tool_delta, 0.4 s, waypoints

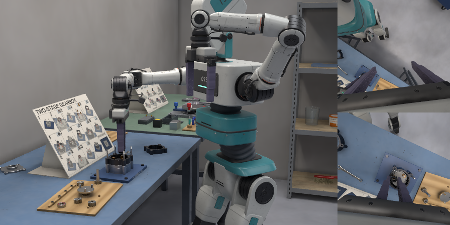R -191 499 1751, 0 100 0, -7 0 -100, 25. L 107 249 1532, 0 100 0, 44 0 -90, 128. Base. Camera 1450, 0 20 98, 100 0 0

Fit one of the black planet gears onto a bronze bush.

R500500503500500500475 L500500500 B500500500
